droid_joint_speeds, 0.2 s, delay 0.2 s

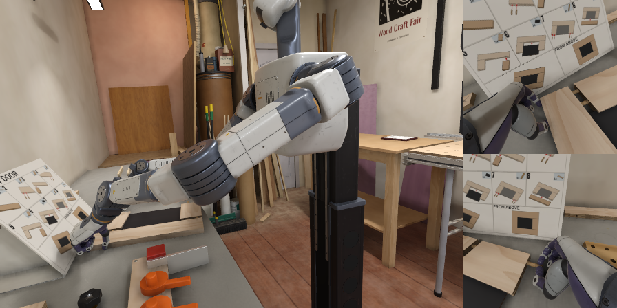R joints 33 27 -6 55 64 -55 -6, 679 -330 3, 5 57 -82, 100 -9 0, 0, tips 17 35 106, 19 53 109, 7 45 65, -10 41 58, -22 41 52. L joints 64 9 -87 57 45 -39 67, 684 -58 15, -2 -33 -94, -100 7 0, 18, tips 14 -23 124, 15 -70 125, 6 -43 74, -10 -40 66, -22 -39 60. Torso joints 785. Base. Camera 432 679 386, -25 -95 -18, -96 27 -8

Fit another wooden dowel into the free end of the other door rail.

[0.02, 0.01, 0.01, -0.04, 0.02, -0.01, -0.04, 0.95, 0.000, -0.026, 0.005, -0.001, 0.021, 0.002, 0.000, 0.000, 0.000, 0.000, 0.000, 0.000, 0.000, 0.000, 0.000, -0.01, 0.03, 0.01, 0.01, 0.01, 0.01, -0.02, 0.80, 0.000, 0.000, 0.000, 0.000, 0.000, 0.000, 0.000, 0.000, 0.000, 0.000, 0.000, 0.000, 0.000, 0.000, 0.000, 0.000, 0.000, 0.000, 0.00]
